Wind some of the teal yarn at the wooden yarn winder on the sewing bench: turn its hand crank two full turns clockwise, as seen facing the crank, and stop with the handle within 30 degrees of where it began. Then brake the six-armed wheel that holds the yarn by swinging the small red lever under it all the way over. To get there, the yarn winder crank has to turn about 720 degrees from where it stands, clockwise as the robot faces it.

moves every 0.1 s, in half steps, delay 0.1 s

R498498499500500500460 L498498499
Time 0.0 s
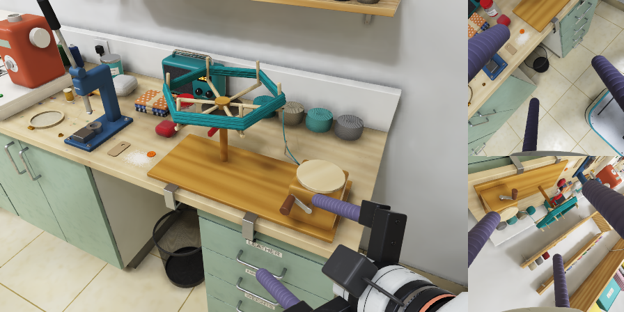C538 R523588317468553579410509457116e489599197 L369582396570563534542502409116e232572358

R495504509499502497460
R489516522498508492460
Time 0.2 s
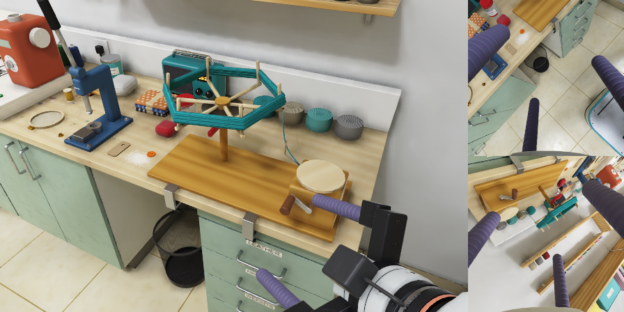C538 R523589318469553579410510458104e489599197 L369582396570563534542502409116e232572358

R486532538495514485460
R482548552494518480500
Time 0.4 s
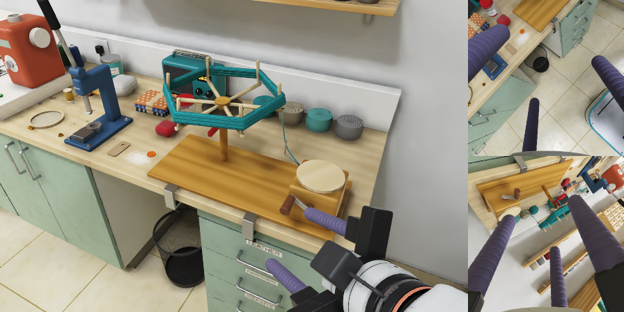C538 R521593322476556579408514462064e489599197 L369582396570563534542502409116e232572358

R483556562492520474500
R487562564493522473500 L497500498
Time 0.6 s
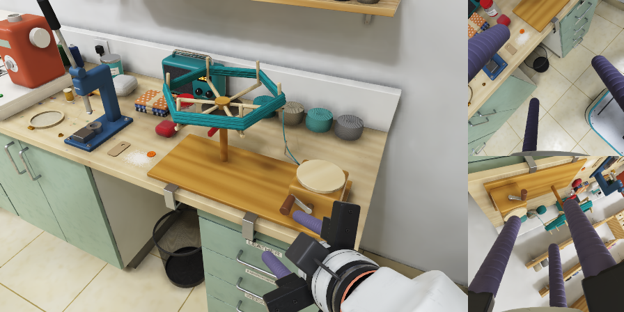C538 R520599329487560579408521468064e489599197 L369582396570563534542502409116e232572358

R492562563493520470500
R495564562493518470500
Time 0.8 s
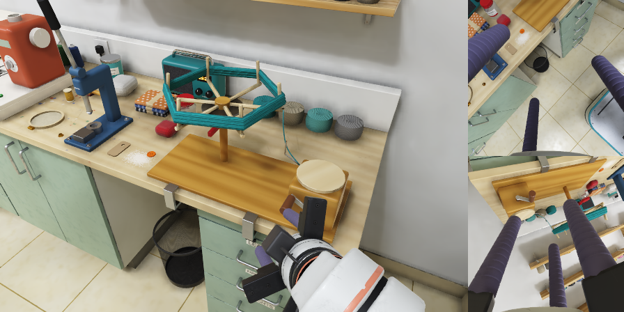C538 R519607336499564577408530474064e490597198 L369582396570563534542502409116e232572358

R500564561494516468500 L498498499
R504562559495512466500
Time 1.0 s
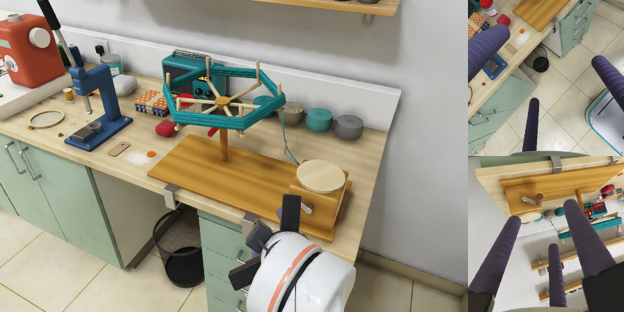C538 R519614343511565575411540479064e493592201 L369582396570563534542502409116e232572358

R506556555496510465500
R507552551499508464500
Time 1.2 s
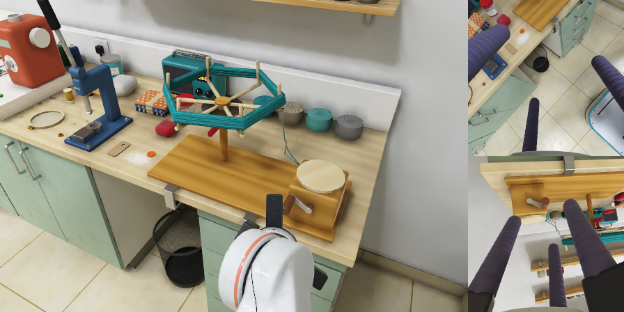C538 R520621350522564573416551481064e497587205 L369582396570563534542502409116e232572358

R508546545500504465500
R510540541501502468500
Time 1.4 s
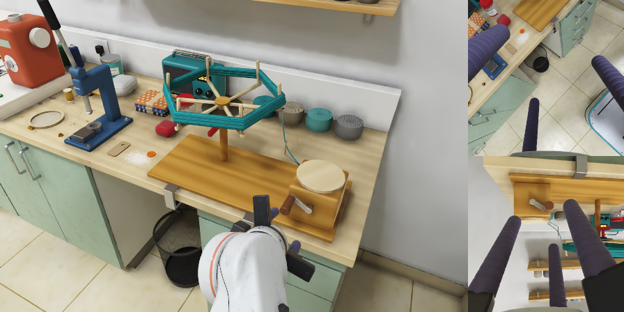C538 R521626355532561573423562482064e500581210 L369582396570563534542502409116e232572358

R510534537503500469500
R511528535504498467500
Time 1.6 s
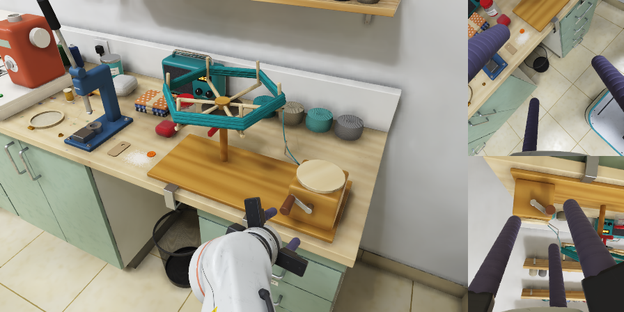C538 R522631359538557573431570482064e502576216 L369582396570563534542502409116e232572358

R512526533505496468500
R511522532506496466500
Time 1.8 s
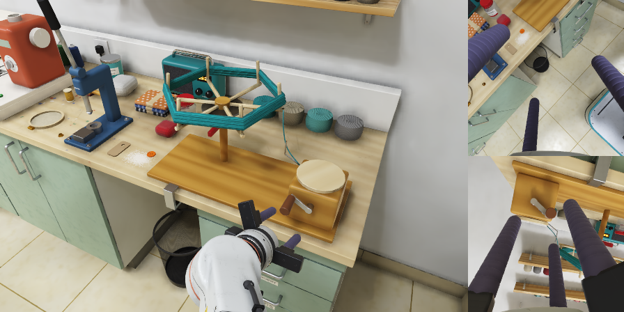C538 R523634363544550575440578482064e504573222 L369582396570563534542502409116e232572358

R510518530508494467500
R508514529510494469500
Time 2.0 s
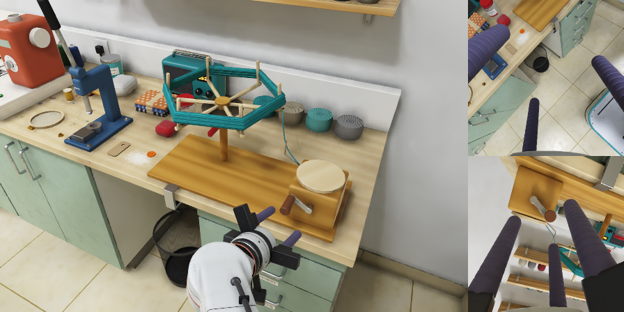C538 R524636367548543577451586483064e505571228 L369582396570563534542502409116e232572358

R508512526511492467500e510508546
R508508526511490467500
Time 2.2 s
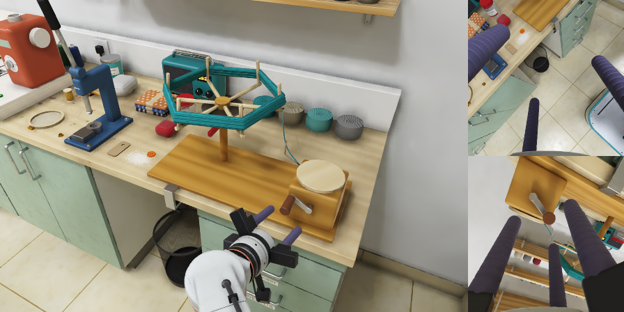C538 R525638370550533580463592485064e507571233 L369582396570563534542502409116e232572358

R508504521513490468500
R505500522515490467500
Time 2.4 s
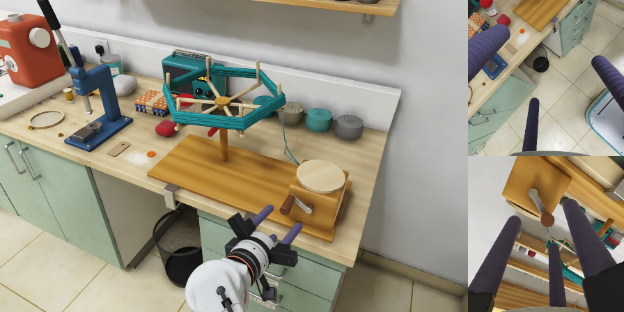C538 R526639373550524583475596488064e507573237 L369582396570563534542502409116e232572358

R505500519516490470500
R505498519515490472500
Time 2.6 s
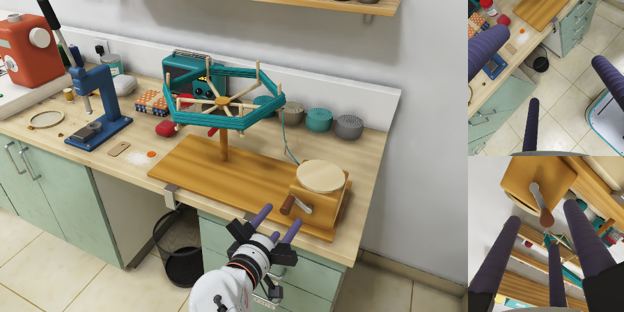C538 R527639376549513586486599493064e508574241 L369582396570563534542502409116e232572358

R505496519515490472500
R512496531509492482500
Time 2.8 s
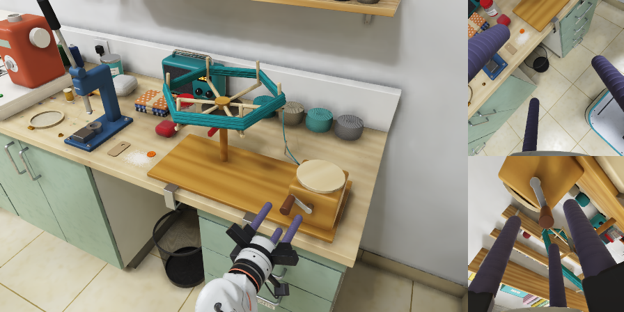C538 R528639378547503588497600498064e508576245 L369582396570563534542502409116e232572358

R521496546504496493500
R521494546
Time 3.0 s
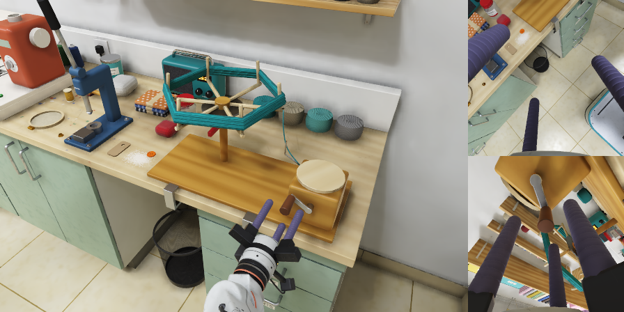C538 R530639383545500589500600500064e508576251 L369582396570563534542502409116e232572358

R518498536
R510498518
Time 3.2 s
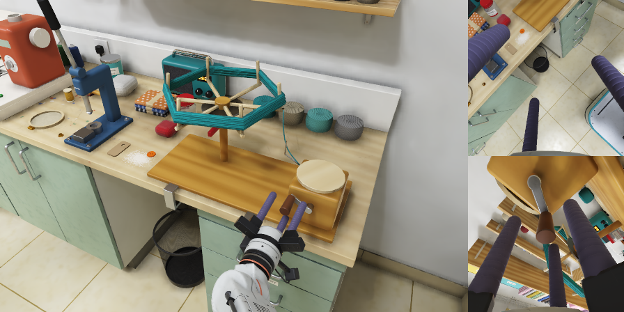C538 R532639388545500589500600500064e508576255 L369582396570563534542502409116e232572358

R502496504
R499496497
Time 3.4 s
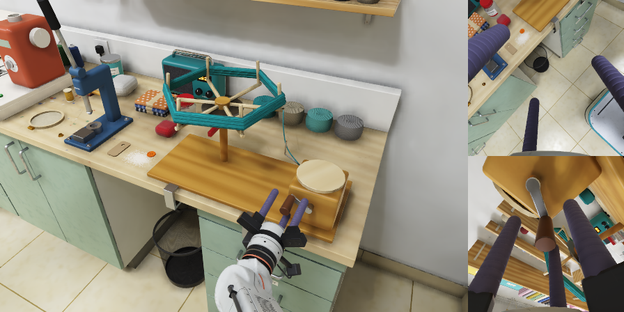C538 R533639389545500589500600500064e508575256 L369582396570563534542502409116e232572358

hold
hold
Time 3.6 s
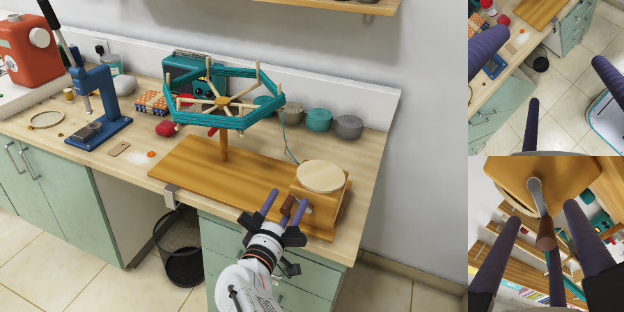C538 R533639388545500589500600500064e508575256 L369582396570563534542502409116e232572358

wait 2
R498496496
hold
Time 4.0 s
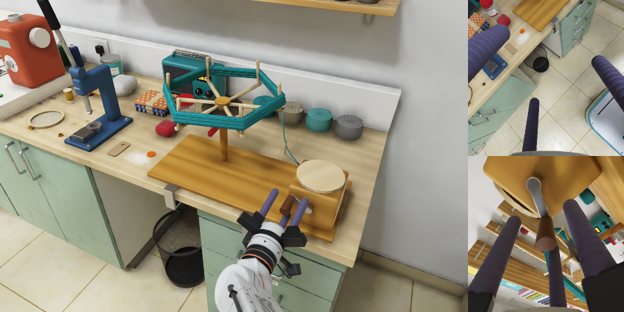C538 R533639388545500589500600500064e508575256 L369582396570563534542502409116e232572358

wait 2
R500498500500500500460
R498498499500500500460
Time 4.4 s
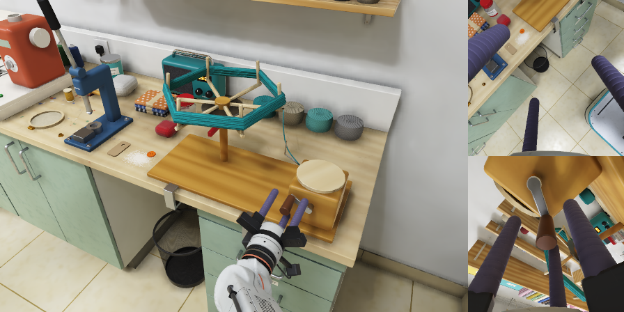C538 R533639388545500589500600500064e508575256 L369582396570563534542502409116e232572358

R498498499500500500460
R499496497500500500460
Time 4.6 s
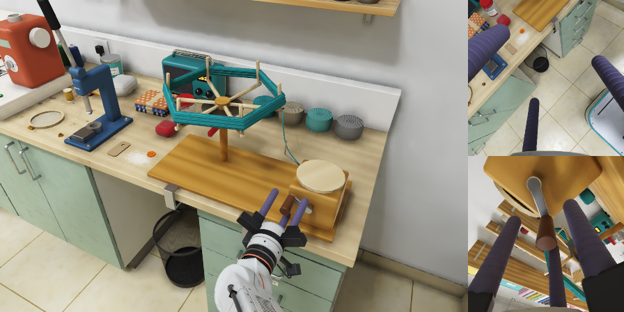C538 R533639388545500589500600500055e508575256 L369582396570563534542502409116e232572358

R499496497500500500478
hold
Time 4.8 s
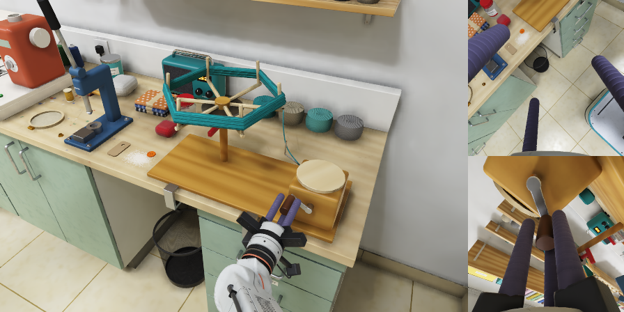C538 R533639388545500589500600500024e508575256 L369582396570563534542502409116e232572358

hold
R498498499500500500497
R498498499500500500497
R498498499500500500497
R499494497500500500497
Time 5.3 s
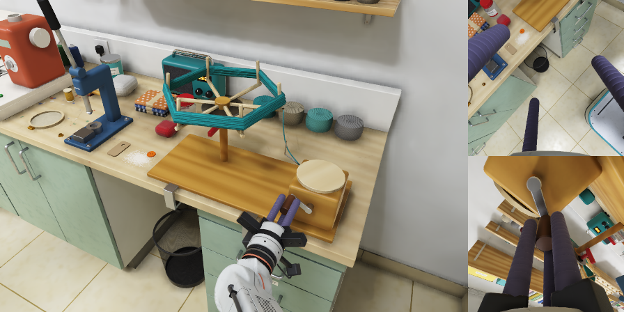C538 R533639388545500589500600500024e508575256 L369582396570563534542502409116e232572358

R504490498500500500497
R510482495
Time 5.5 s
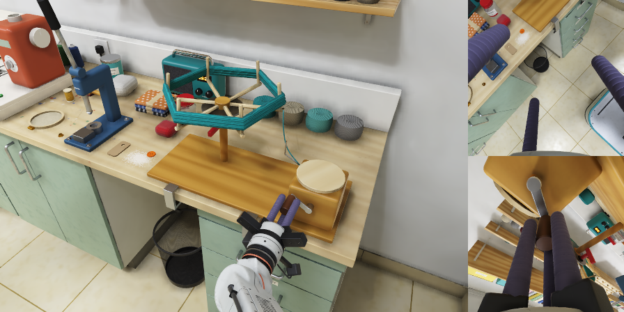C538 R533638388545501589499600500024e508575255 L369582396570563534542502409116e232573358

R517474492
R524472487
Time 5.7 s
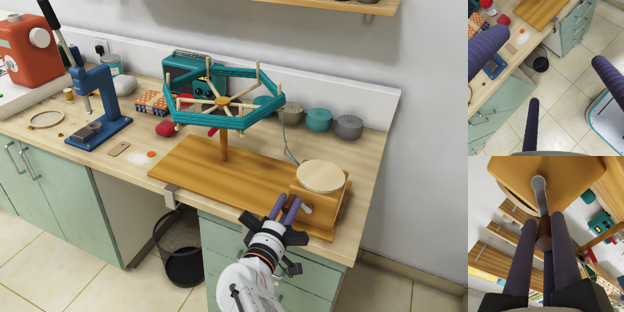C538 R534636388545501589499600500024e508574253 L369582396570563534542502409116e232572358

R532474482
R542478477501500498507
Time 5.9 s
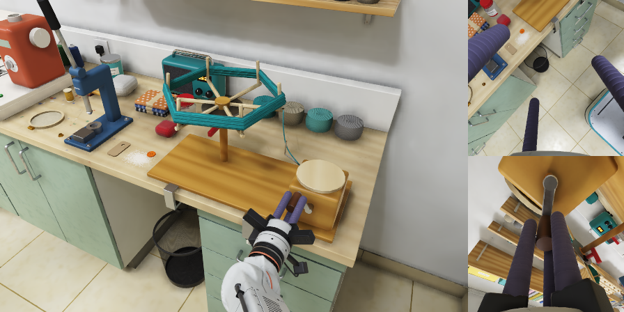C538 R538634386545501589499600500024e508574250 L369582396570563534542502409116e232572358

R552488473
R553502471498500499506
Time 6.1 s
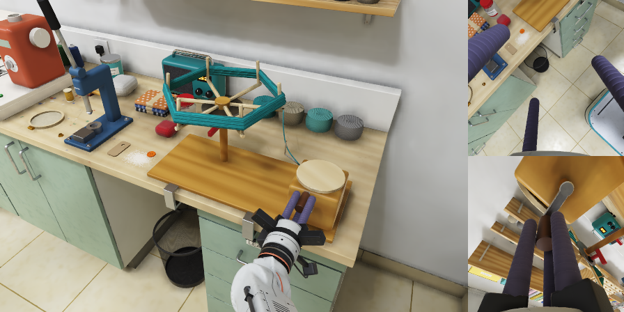C538 R542632384545500589500600500024e508574248 L368582396570563534542502409116e232572358

R554518470498502499500
R551532470
